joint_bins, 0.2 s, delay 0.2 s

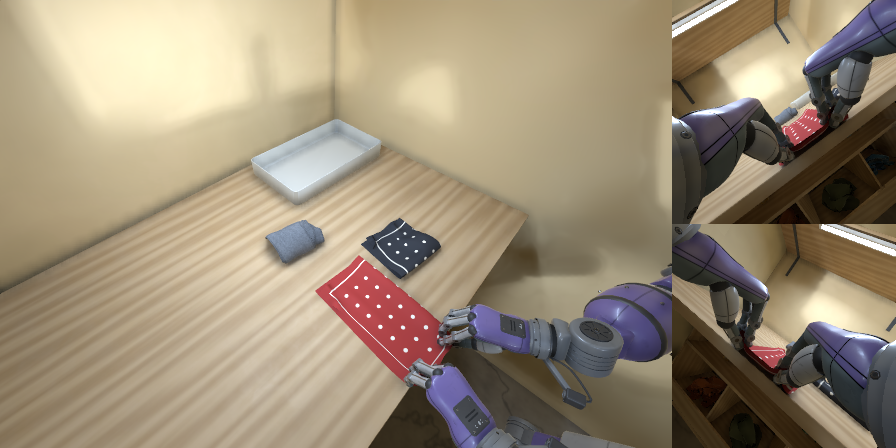R joints 14 36 -53 126 -58 -44 75, 363 -33 25, 59 20 -78, 75 24 62, 0, tips 16 38 126, 22 50 126, 5 48 125, -12 47 122. L joints 7 36 -40 126 -50 -31 68, 372 53 26, 58 -24 -78, -73 28 -62, 0, tips 15 -37 126, 22 -50 125, 5 -50 125, -12 -47 122. Torso joints 441. Base. Camera 398 293 596, 40 -56 -72, -81 -59 2

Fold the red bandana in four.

165 129 138 137 205 97 101 0 128 128 128 128 128 128 128 128 128 128 128 128 179 128 123 130 205 90 102 0 128 128 128 128 128 128 128 128 128 128 128 128 128 128 128 128
